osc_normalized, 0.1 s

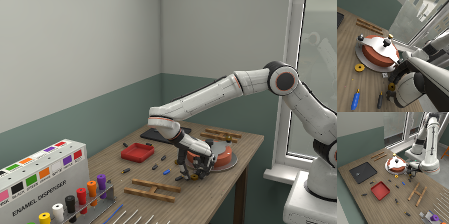R 514 243 21, 0 0 -100, -61 -80 0, 31, tips 21 43 176, 34 94 178, 9 96 178, -15 59 83, -31 58 75. Base. Camera 47 1217 648, 48 -81 -33, -86 -50 -1

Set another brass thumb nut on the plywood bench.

[0.000, 0.000, 0.000, 0.000, 0.000, 0.000, 0.33, 0.000, 0.000, 0.000, 0.000, 0.000, 0.000, 0.000, 0.006, 0.000, 0.001, 0.004, -0.007, -0.006, 0.004, -0.004, 0.000, 0.000, 0.000]
